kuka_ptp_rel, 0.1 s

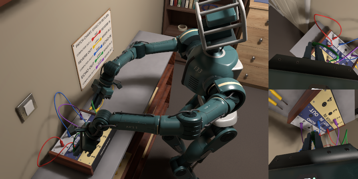R joints 84 6 -70 69 60 -75 30, 623 56 189, 49 29 -82, -50 86 0, 13. L joints 115 38 -121 62 101 -53 23, 697 332 229, 58 1 -81, 0 -100 -1, 12. Torso joints 375. Base. Camera 543 896 1078, -10 -72 -69, -99 15 -1

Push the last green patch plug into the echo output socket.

R: PTP_REL {A1 -1.22, A2 -0.61, A3 -0.47, A4 -1.50, A5 -0.80, A6 1.59, A7 -0.58}
R: GRIP(0.3)
L: PTP_REL {A1 -0.11, A2 -0.06, A3 0.02, A4 -0.18, A5 0.06, A6 0.02, A7 -0.12}
L: GRIP(0.0)
